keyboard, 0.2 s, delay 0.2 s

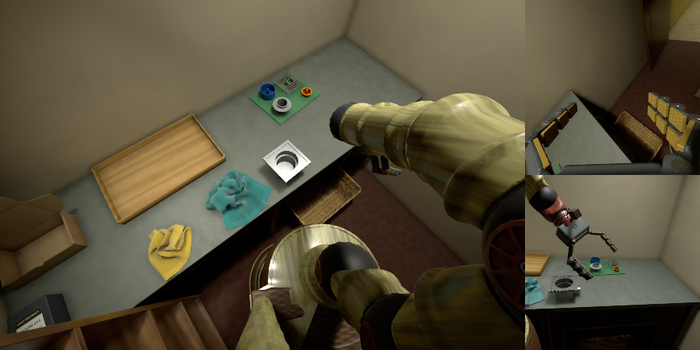R 397 576 358, 75 64 17, -13 40 -91, 132. Base. Head -6 65. Camera 927, 0 91 42, 100 0 0

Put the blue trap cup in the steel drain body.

> d1 B 1 2 -0.2
